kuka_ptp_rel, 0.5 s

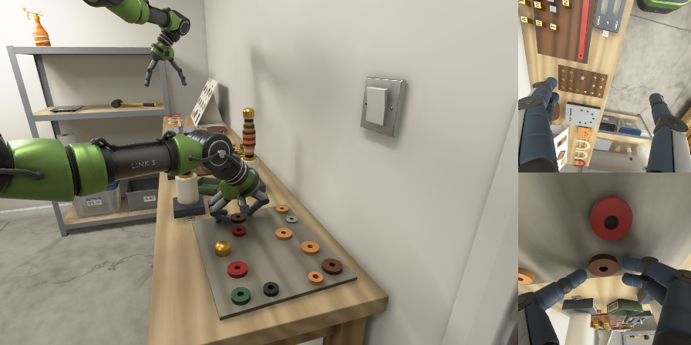R joints -20 12 74 -2 -41 -144, 590 11 14, 4 38 -93, -99 11 0, 44, tips 0 -31 129, 12 30 131, -12 30 130. L joints 43 76 11 -29 -115 -48, 533 707 297, 0 0 -100, -100 0 0, 126, tips 0 75 145, 12 -74 147, -12 -74 147. Torso joints 780. Base. Camera 385 -601 383, 37 86 -36, 92 -40 0

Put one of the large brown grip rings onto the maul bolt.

R: PTP_REL {A1 0.00, A2 0.10, A3 -0.15, A4 0.00, A5 0.04, A6 0.01}
R: GRIP(28.1)
R: SET_thumb({thumb_x 0.0, thumb_y 6.7, thumb_z -1.7})
R: SET_index({index_x 0.0, index_y -5.9, index_z -0.7})
R: SET_middle({middle_x 0.0, middle_y -5.7, middle_z -0.3})
L: PTP_REL {A1 -0.02, A2 -0.50, A3 1.04, A4 -0.12, A5 -0.47, A6 -0.27}
